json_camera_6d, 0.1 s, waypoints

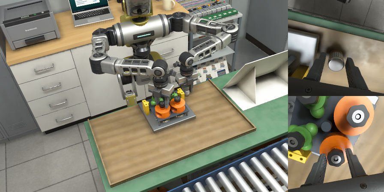R 86 37 1354, 9 74 66, 85 29 -44, 40. L 231 -27 1551, 9 75 66, 93 -31 21, 41. Base. Camera 1065, -9 -74 -66
{"right": {"position": [0.086, 0.037, 1.354], "rotation": [0.518, -0.604, 0.606, 0.851, 0.287, -0.440], "gripper": 0.040}, "left": {"position": [0.231, -0.027, 1.551], "rotation": [-0.362, -0.591, 0.721, 0.927, -0.307, 0.214], "gripper": 0.041}, "base": [0.000, 0.000, 0.000]}

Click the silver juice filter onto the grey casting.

{"right": {"position": [0.087, 0.037, 1.355], "rotation": [0.524, -0.602, 0.603, 0.847, 0.292, -0.445], "gripper": 0.018}, "left": {"position": [0.231, -0.028, 1.551], "rotation": [-0.363, -0.594, 0.718, 0.927, -0.310, 0.212], "gripper": 0.018}, "base": [0.000, 0.000, 0.000]}
